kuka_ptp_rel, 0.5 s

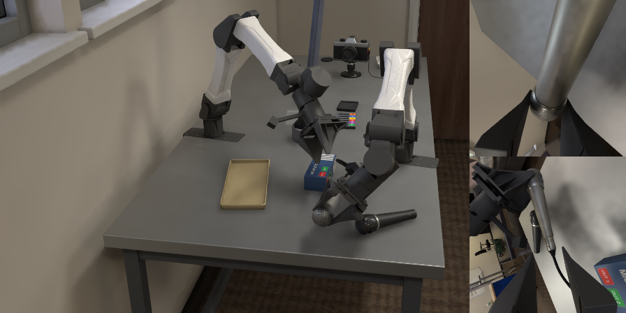R joints 63 23 98 8 100 -99, 370 159 977, 50 60 -63, -15 -65 -74, 40. L joints -5 33 88 29 50 18, 536 217 910, 43 -61 -66, -2 73 -69, 45. Camera 1715 580 1619, -82 -40 -41, -42 91 -5

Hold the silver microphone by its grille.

R: PTP_REL {A1 0.16, A2 3.28, A3 -1.66, A4 -3.13, A5 0.15, A6 0.69}
L: PTP_REL {A1 -2.04, A2 2.92, A3 -3.18, A4 1.44, A5 -5.51, A6 4.51}
L: GRIP(34.5)
